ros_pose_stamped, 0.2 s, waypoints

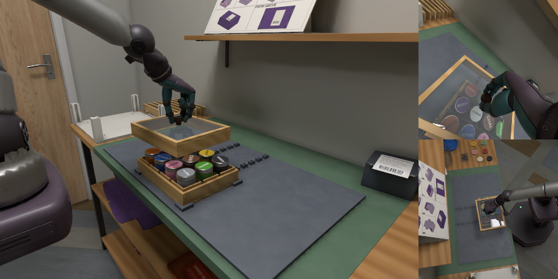R 486 74 174, -2 -2 -100, 100 5 -2, 22, tips 17 28 126, 21 65 127, 4 63 127, -10 41 66, -21 39 59. Base. Camera 93 -549 394, 59 72 -37, 77 -64 -1
pose: {position: {x: 0.4858, y: 0.0745, z: 0.1744}, orientation: {x: -0.688, y: -0.726, z: 0.013, w: 0.000}}
gripper: {position: 0.0216}
thumb: {thumb_x: 0.0172, thumb_y: 0.0275, thumb_z: 0.1257}
index: {index_x: 0.0215, index_y: 0.0647, index_z: 0.1267}
middle: {middle_x: 0.0035, middle_y: 0.0635, middle_z: 0.1266}
ring: {ring_x: -0.0098, ring_y: 0.0407, ring_z: 0.0658}
little: {little_x: -0.0210, little_y: 0.0388, little_z: 0.0594}
base: {forward: 0.0000, left: 0.0000, turn_left: 0.000}

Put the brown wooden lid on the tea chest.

pose: {position: {x: 0.4707, y: 0.0282, z: 0.1678}, orientation: {x: -0.707, y: -0.707, z: 0.014, w: 0.000}}
gripper: {position: 0.0069}
thumb: {thumb_x: 0.0162, thumb_y: 0.0479, thumb_z: 0.1197}
index: {index_x: 0.0210, index_y: 0.0572, index_z: 0.1248}
middle: {middle_x: 0.0046, middle_y: 0.0483, middle_z: 0.1198}
ring: {ring_x: -0.0099, ring_y: 0.0406, ring_z: 0.0655}
little: {little_x: -0.0207, little_y: 0.0388, little_z: 0.0594}
base: {forward: -0.0001, left: -0.0001, turn_left: 0.000}
